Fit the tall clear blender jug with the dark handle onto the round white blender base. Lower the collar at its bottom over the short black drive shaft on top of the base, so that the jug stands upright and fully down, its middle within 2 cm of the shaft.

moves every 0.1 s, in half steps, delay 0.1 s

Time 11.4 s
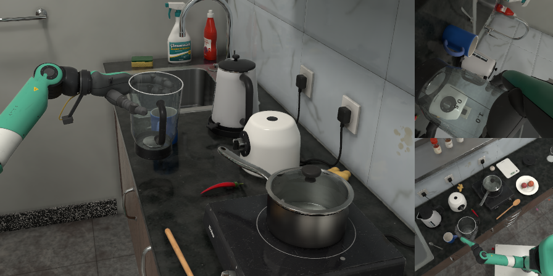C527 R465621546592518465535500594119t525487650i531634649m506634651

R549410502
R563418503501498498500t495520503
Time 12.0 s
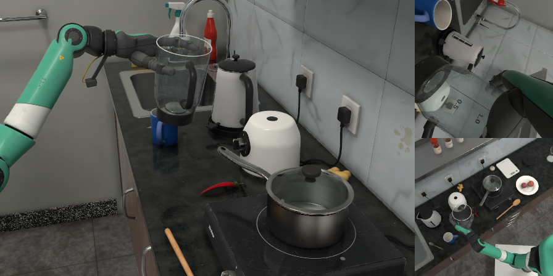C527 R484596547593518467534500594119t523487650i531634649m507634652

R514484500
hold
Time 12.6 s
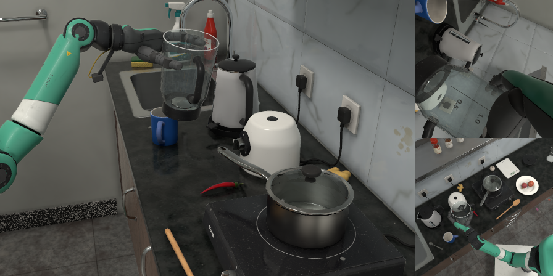C527 R486595547593518468533499594119t523487650i531634649m507634652

R518496502498498499500
R537496503498498499500
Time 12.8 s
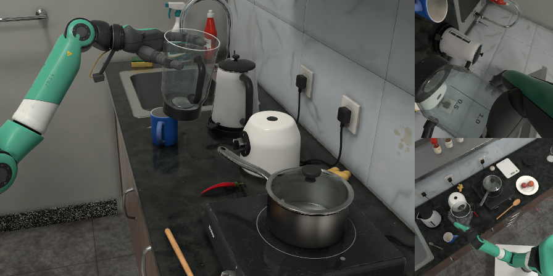C527 R487595547593517468533500594119t523487650i531634649m507634652

R553494504498498496500
R569492505497496493500
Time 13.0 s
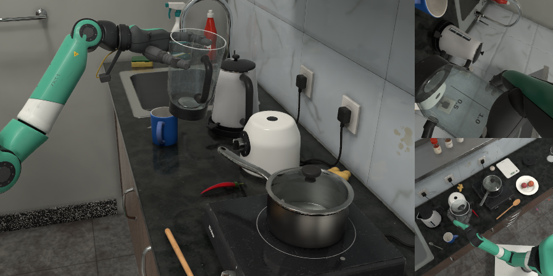C527 R494594548594516468532500595119t523487651i531634649m507634652

R582494504497494493500
R590492505496494495500t494521503
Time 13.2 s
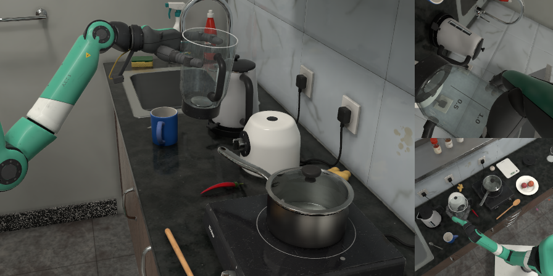C527 R503594548594513470530500595119t523487651i531634649m507634652

R592492506494494494500
R594490507496494492500
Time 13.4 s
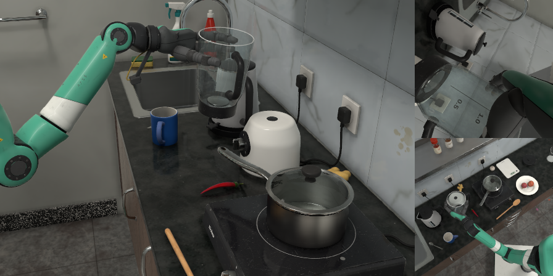C527 R511593549595511471529501596119t523487651i531634649m507634652

R593492509496494492500
R591492508497494493500
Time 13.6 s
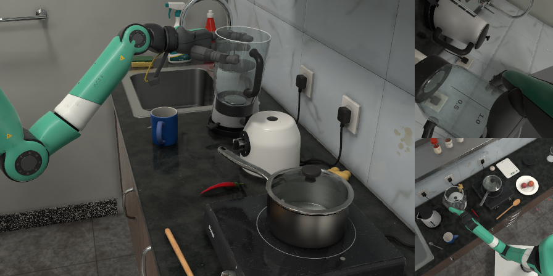C527 R521592550596508473527502596119t523487651i531634649m507634652

R585494506497494493500
R572500504497496493500
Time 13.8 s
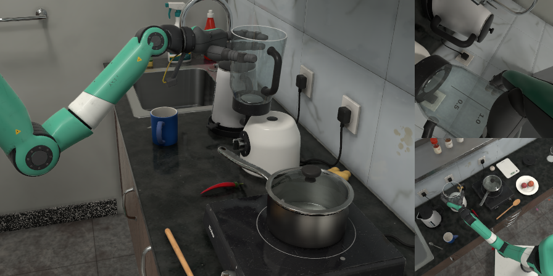C527 R534592551597505475525503597119t523487651i531635649m507635652

R555510503496496495500
R529514503
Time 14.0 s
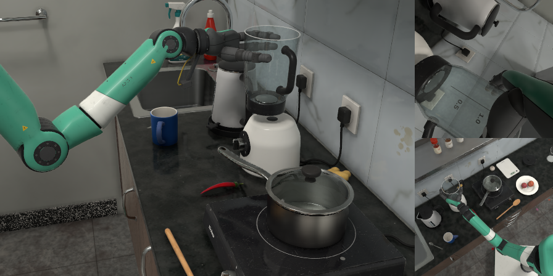C527 R540593552597502476524503597119t523488651i531635649m507635652

R511514502
R501508503
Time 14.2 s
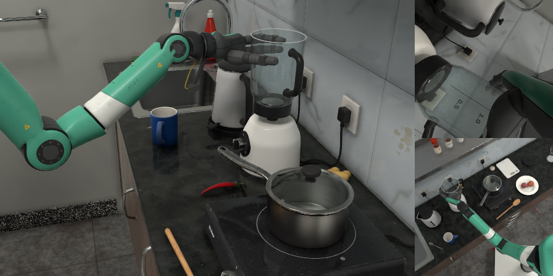C527 R542595552597502476524503597119t523488651i531635649m507635652

hold
hold
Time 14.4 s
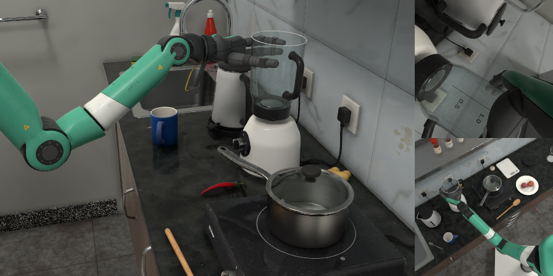C527 R542596552597502476524504597119t523489651i531636649m507636652

hold
hold
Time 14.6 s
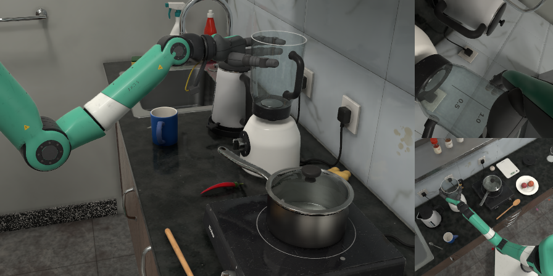C527 R542596552597502476524504597119t523489652i531637648m507637652

Rt495517502m500487502
R498494499
hold
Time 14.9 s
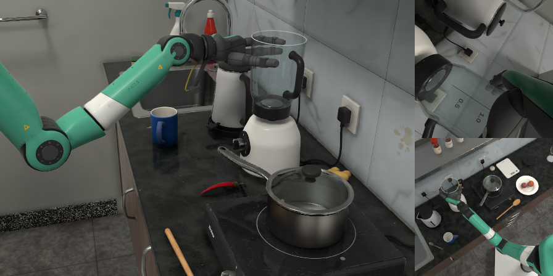C527 R542596552597502476524504597119t523489652i531637648m507637652

hold
hold
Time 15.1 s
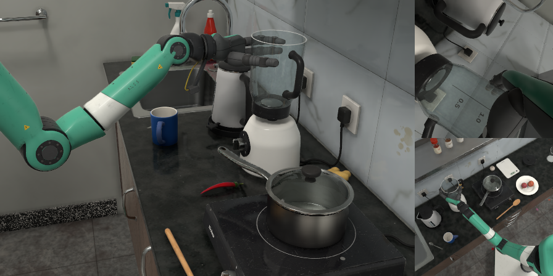C527 R542595552597502476524504597119t523489652i531637648m507637652

R498504499499500497500
R498512499499500494500
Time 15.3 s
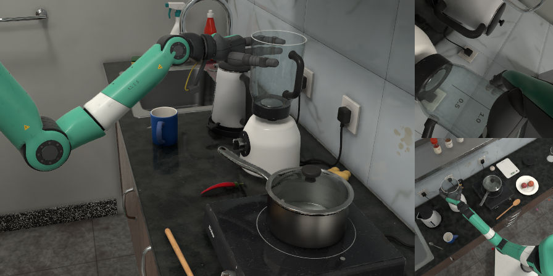C527 R542595552597502476524503597119t523489652i531637648m507637652

R499516497499500494500
R498516499499500494500
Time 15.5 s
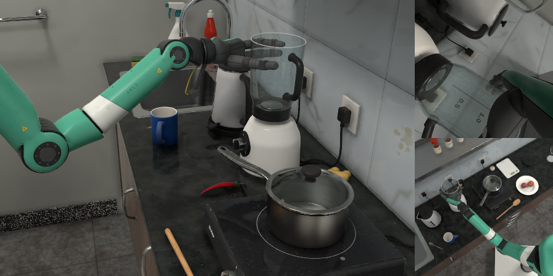C527 R542597551597500476524503597119t523489652i531637648m507637652

R498514499
R498510499
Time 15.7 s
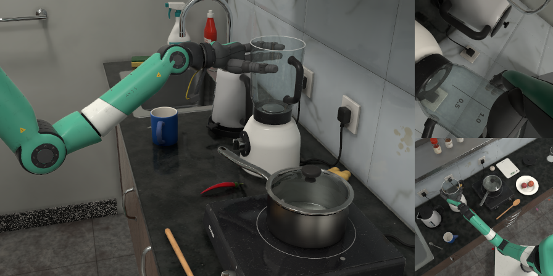C527 R541599551597498476524503597119t523489652i531637648m507637652

hold
R500500500
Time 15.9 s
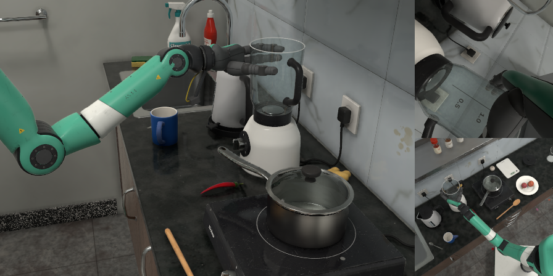C527 R541600551597498476524503597119t523489652i531637648m507637652

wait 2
R500502500t497509501i500493502m500494501
Rt501500500i500500501m501500500
Rt500499500i500501499m500501499
Rt500498500i500501499m500501499
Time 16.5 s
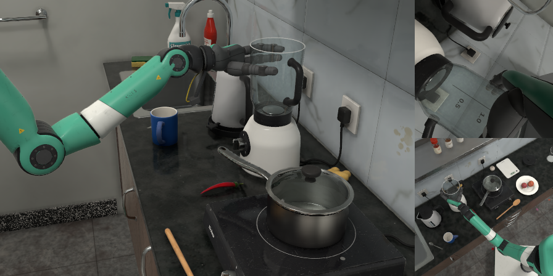C527 R541600551597498476524503597119t523488651i531639648m507638651

Rt500498500i500501498m500502498
Ri500502498m500503498
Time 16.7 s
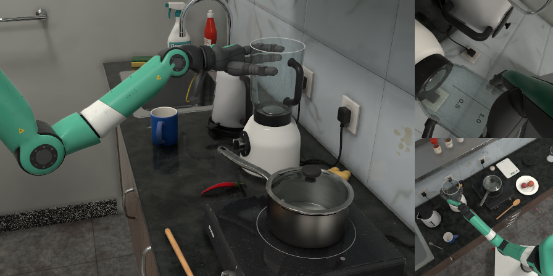C527 R541600551597498476524503597119t523486651i530639647m507639651

Rt500492498i500510493m500508495
Rt499483491i500514489m499510491
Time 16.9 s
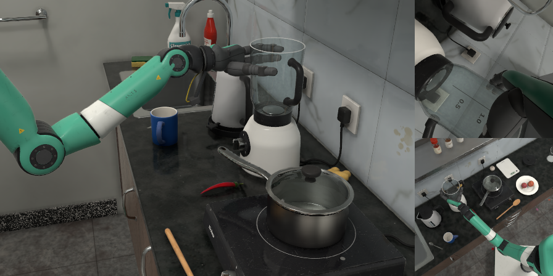C527 R541600551597498476524503597119t523485651i531640646m507640649

Rt498484491i499511492m499507494
Rt498493494i499504497m499502498
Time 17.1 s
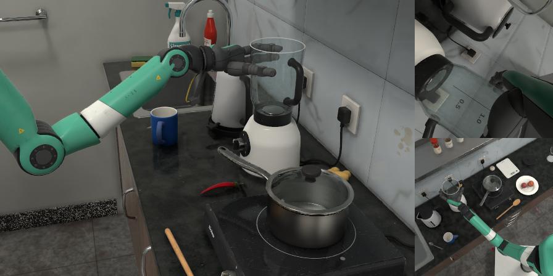C527 R541600551597498476524503597119t523474647i531650639m506647643

Rt499500499i500499502m500498503
Rt500503501i500497504m500496504
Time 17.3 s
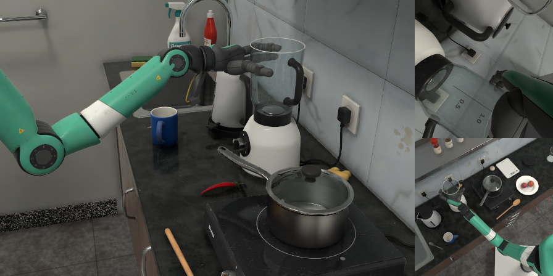C527 R541600551597498476524503597119t521470643i530652637m506648643

Ri500496504m500496503
Ri500496503
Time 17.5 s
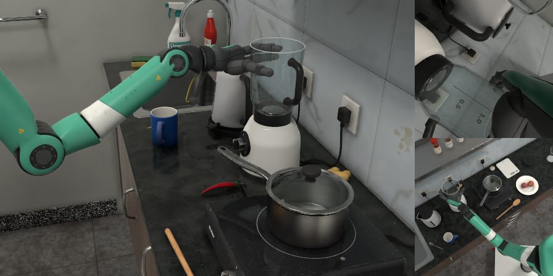C527 R541601551597498476524503597119t521471643i530651640m506646646

Rt500499500i500495503
Rt500499500i500495503
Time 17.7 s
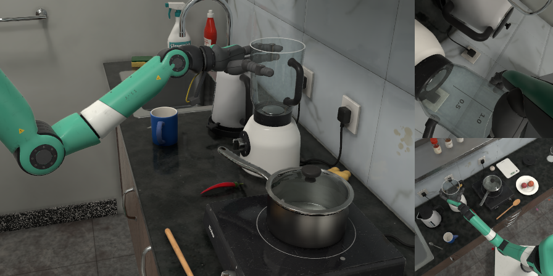C527 R541601551597498476524503597119t521472644i530648642m506644646

Rt500500499i500496503
Rt500501500
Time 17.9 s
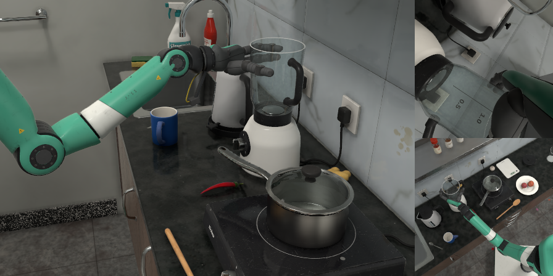C527 R541601551597498476524503597119t521472644i530645644m506644646

hold
hold
R494500501t500493496i500506495m500506495
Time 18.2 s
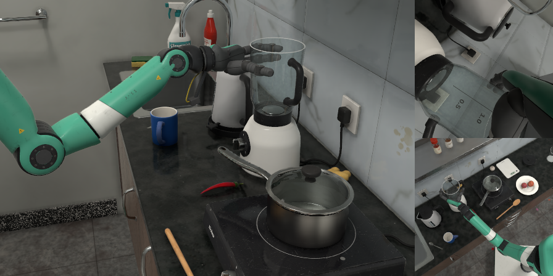C527 R541600551597498476524503597119t521473644i530643645m506644646

R488500504t500489492i500512490m500509491
R477500506t500484486i500512489m500513487
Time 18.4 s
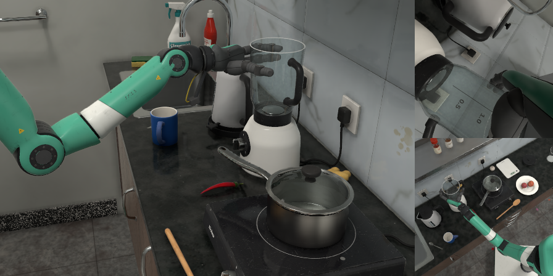C527 R541601551597498476524503597119t521471643i530644644m506645645

R464500507t500489489i500511490m500512489
R455500511
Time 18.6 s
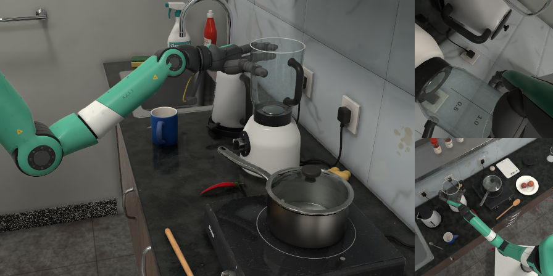C527 R537600552597498476524503597119t521459633i530655635m506655636

R447498515
R436500517
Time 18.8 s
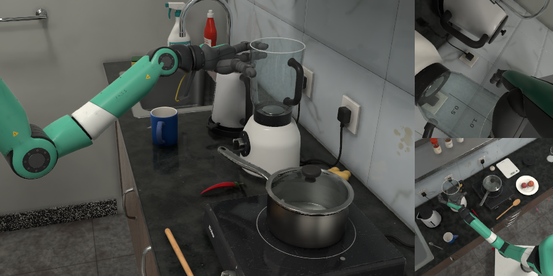C527 R533600553597498476524503597119t521456630i530658632m506660632

R425500519
R426500518
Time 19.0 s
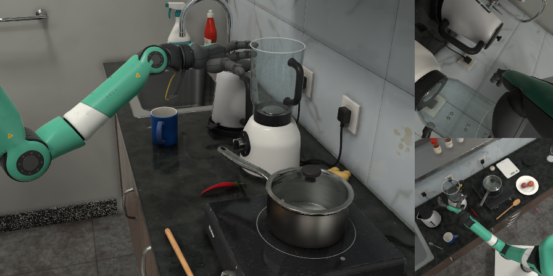C527 R526600555597498477524503597119t521455630i530660631m506660631

R435500514
R452500511
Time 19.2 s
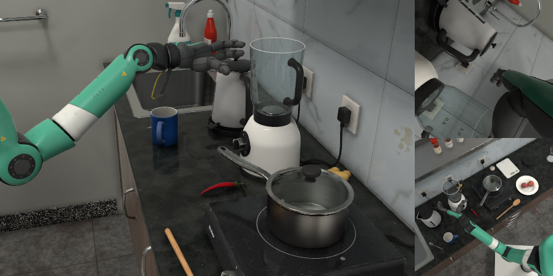C527 R516600557597498477524503597119t521455630i530660631m506660631

R470500509
R485500504
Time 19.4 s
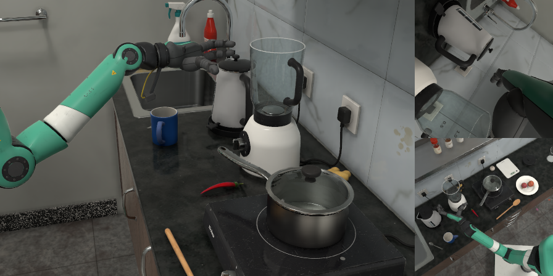C527 R512600558597498476524503597119t521455630i530660631m506661631

R494500501
hold
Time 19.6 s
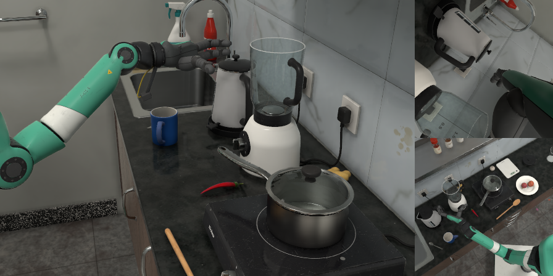C527 R510601559597498476524503597119t521455630i530660631m506661631

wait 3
R500502500
hold
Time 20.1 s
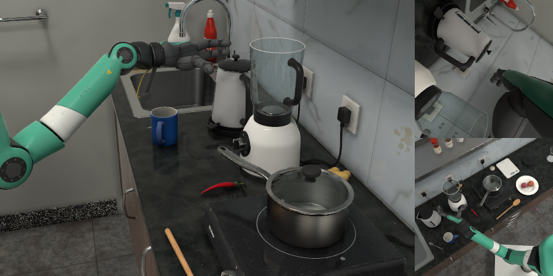C527 R510601559597498476524503597119t521455630i530660631m506661631

hold
hold
